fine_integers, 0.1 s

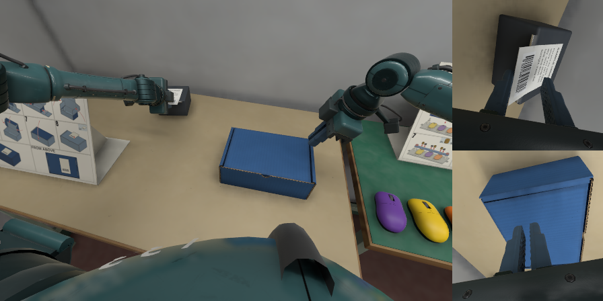R 518 -96 155, 12 31 -94, -99 -4 -14, 8. L 657 404 92, 75 19 -64, 62 16 77, 36. Base. Head 16 48. Camera 104 21 519, 64 18 -74, 28 -96 0
51794,-9567,15544,-20502,19360,1893,819,65737,40448,9231,15016,19334,9041,3580,0,0,0,2792,8400

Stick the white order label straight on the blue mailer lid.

53133,-12859,15519,-19869,18748,1888,0,66004,40633,9387,14970,19269,9143,17,10,17,-2,2786,8400
